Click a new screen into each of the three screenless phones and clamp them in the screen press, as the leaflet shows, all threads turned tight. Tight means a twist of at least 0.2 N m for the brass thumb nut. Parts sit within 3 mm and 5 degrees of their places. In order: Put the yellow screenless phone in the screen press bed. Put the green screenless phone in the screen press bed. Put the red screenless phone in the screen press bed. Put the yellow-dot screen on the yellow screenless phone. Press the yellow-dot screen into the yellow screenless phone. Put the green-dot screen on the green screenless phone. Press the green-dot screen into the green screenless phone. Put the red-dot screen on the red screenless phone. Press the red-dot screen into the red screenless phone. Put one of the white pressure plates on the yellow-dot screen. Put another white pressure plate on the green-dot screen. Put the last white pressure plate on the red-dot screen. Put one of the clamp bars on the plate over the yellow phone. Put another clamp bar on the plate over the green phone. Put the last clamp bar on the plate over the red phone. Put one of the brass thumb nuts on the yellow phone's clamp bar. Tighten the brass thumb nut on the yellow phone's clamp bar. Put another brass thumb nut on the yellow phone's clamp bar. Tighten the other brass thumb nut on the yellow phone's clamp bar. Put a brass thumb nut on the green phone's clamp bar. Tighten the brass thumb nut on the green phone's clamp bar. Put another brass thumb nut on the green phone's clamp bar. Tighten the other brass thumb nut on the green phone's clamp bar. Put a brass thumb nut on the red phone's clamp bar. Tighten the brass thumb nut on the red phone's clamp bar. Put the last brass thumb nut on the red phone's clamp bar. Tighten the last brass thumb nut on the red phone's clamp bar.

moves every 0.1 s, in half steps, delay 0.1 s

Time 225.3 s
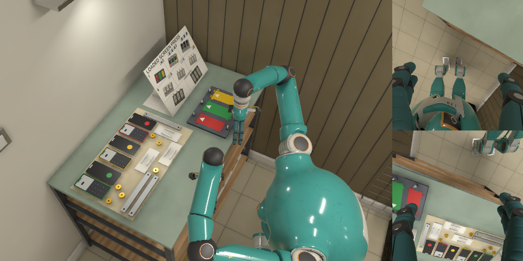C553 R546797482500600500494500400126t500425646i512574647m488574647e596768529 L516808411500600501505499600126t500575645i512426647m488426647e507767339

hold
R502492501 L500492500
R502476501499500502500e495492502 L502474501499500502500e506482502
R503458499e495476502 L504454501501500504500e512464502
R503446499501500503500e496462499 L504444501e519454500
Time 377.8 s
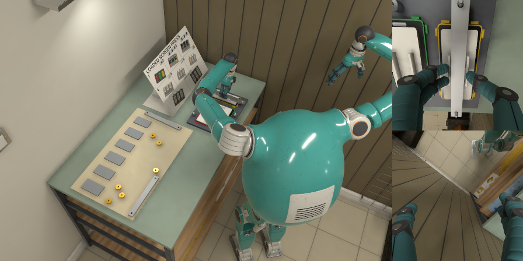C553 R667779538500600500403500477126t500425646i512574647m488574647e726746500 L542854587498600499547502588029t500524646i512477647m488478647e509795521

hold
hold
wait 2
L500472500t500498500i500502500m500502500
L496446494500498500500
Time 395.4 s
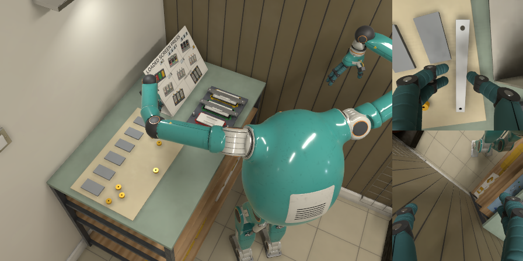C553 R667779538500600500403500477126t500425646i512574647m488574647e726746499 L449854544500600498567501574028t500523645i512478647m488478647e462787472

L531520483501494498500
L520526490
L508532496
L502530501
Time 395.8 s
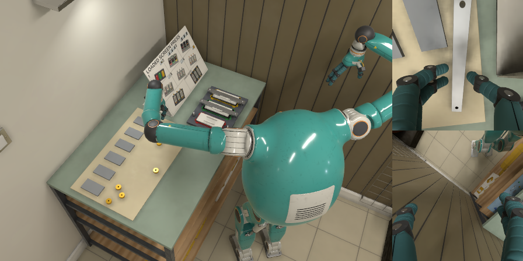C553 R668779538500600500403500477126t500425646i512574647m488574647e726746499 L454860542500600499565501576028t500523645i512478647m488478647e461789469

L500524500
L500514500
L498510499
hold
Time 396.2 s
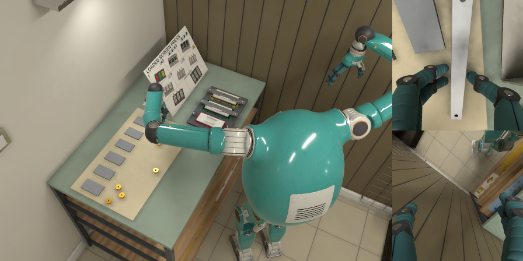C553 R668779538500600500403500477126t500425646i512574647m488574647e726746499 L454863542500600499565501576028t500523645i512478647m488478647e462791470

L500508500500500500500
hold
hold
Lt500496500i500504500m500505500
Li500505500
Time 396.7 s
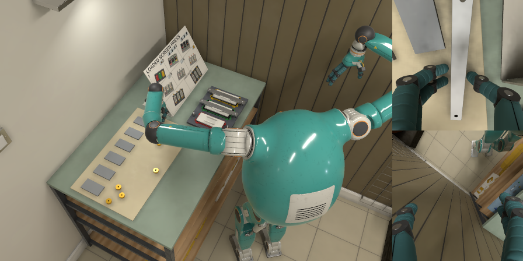C553 R668779538500600500403500477126t500425646i512574647m488574647e726746499 L454863542500600499565501576028t500523645i512478647m488478647e462791469

Lt500495500
L498510499t500495500i500506500m500506500
Lt500494500m500505500
L498510499t500499500m500501500
Lt500499499i500507499m500500499
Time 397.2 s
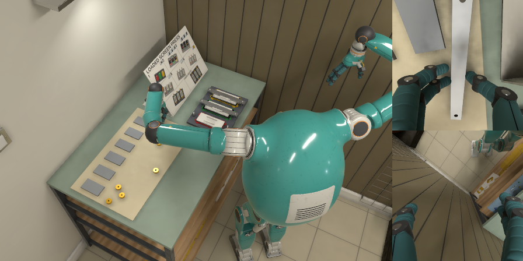C553 R668779538500600500403500477126t500425646i512574647m488574647e726746499 L454863542500600499565500576024t500521646i512478647m488482647e462791469

L498510499
L500508500i500507499
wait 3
Lt500497499i500503499m500501500
L501510503t500494498i500505498m500503499
Lt500492498i500507498m500505499
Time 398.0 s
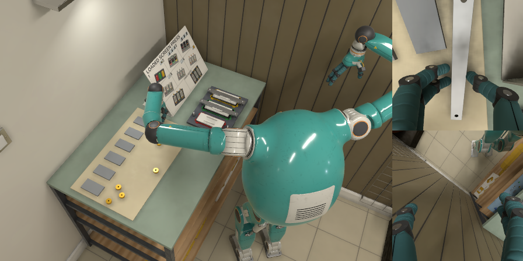C553 R668779538500600500403500477126t500425646i512574647m488574647e726746499 L454863542500600499565501576024t500522646i512479647m488483646e462791469

Lt500493498
Li500504499m500506498
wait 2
L498506499
L498504499
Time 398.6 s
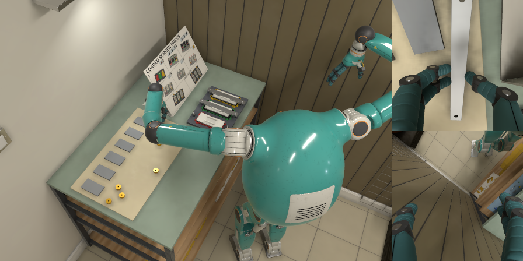C553 R668779538500600500403500477126t500425646i512574647m488574647e726746499 L454863542501600499565500576020t500520645i512482646m488483646e462791470

L498500499
L498498499
L498492499
L498486499
L500476500
L502474501
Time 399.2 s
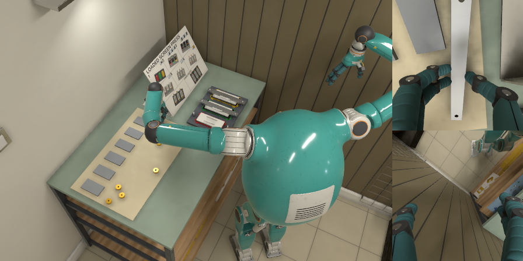C553 R667779538500600500403500477126t500425646i512574647m488574647e726746499 L453861542500600499565501576020t500520645i512482646m488483646e461789469

L502482501
hold
hold
hold
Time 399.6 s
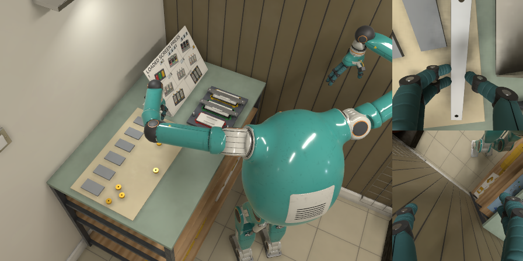C553 R667779538500600500403500477126t500425646i512574647m488574647e726746499 L454858542500600499565500576020t500520645i512482646m488483646e461788469

L500476500
L503452499
L515434495
L534432487500498500500
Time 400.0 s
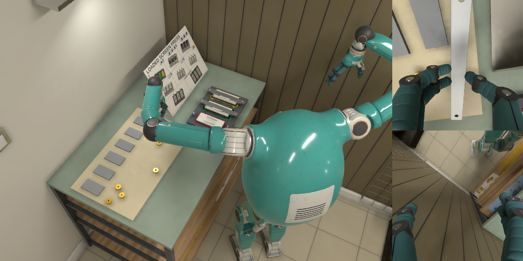C553 R667779538500600500403500477126t500425646i512574647m488574647e726746499 L455849541501600499565500576020t500520645i512482646m488483646e460784468

L567452479500492500500
L597480472500488500500
L610498471500488500500
L612500477501488498500
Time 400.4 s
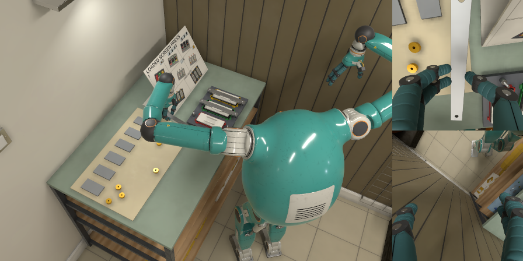C553 R667779538500600500403500477126t500425646i512574647m488574647e726746499 L474843536500600500560500580020t500520645i512482646m488483646e459780463

L611500498501488498500
L606502518501488498500
L592506534499490497500
L579510540499492497500
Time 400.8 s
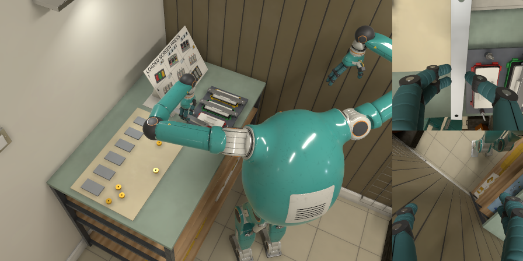C553 R668779538500600500403500477126t500425646i512574647m488574647e726746499 L496843539501600500553499585020t500520645i512482646m488483646e462786473

L567514538501494498500
L555516532500494500500
L545516524500494500500
L534514518
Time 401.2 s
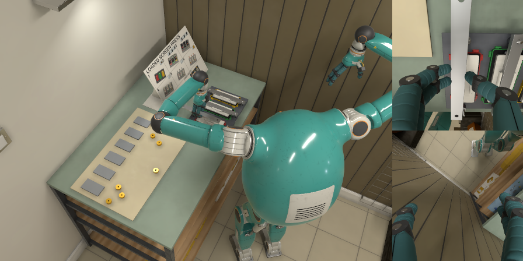C553 R667779538500600500403500477126t500425646i512574647m488574647e726746499 L509847547501600500548499588020t500520645i512482646m488483646e468792484

L519508511
hold
hold
hold
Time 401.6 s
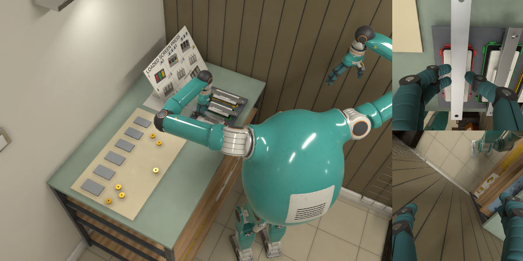C553 R667779538500600500403500477126t500425646i512574647m488574647e726746499 L511848548501600500548499588020t500520645i512482646m488483646e469793486

L516504491
L532506481500498500500
L538508477
L534508480
